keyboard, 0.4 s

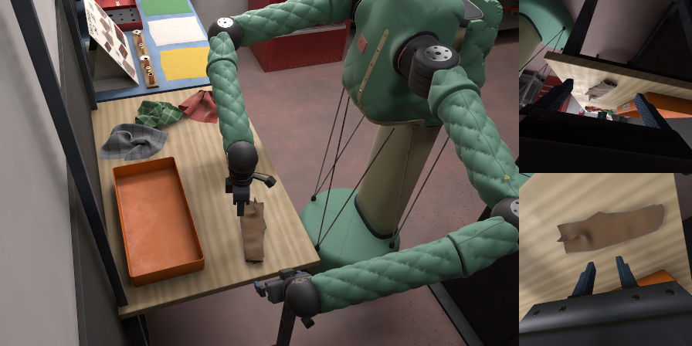R -3 1059 880, 0 100 0, 4 0 -100, 38. L 108 1073 639, -20 74 64, -95 0 -30, 110. Base. Camera 2011, 4 72 70, 100 -5 0

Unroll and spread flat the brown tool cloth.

R> d3 f1 w6 e5 x4
